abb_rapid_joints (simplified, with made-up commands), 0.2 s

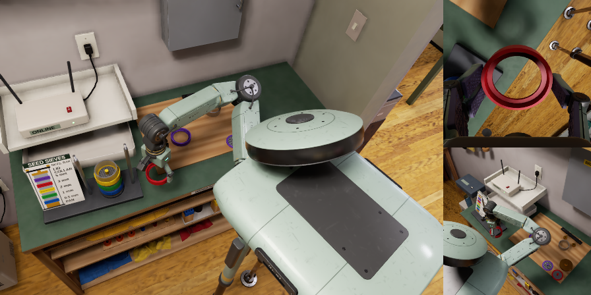R joints 43 110 -67 131 -60 93 -15, 505 156 961, 0 -1 -100, -95 -31 0, 88. Torso joints 617. Base. Camera -50 462 1975, 40 -44 -80, -64 -76 11
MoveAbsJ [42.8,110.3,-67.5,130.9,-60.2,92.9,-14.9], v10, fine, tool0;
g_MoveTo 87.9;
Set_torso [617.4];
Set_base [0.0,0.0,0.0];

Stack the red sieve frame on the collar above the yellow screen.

MoveAbsJ [32.2,111.0,-67.7,126.1,-60.0,94.3,-8.6], v300, fine, tool0;
g_MoveTo 82.6;
Set_torso [618.2];
Set_base [-0.1,0.1,0.0];
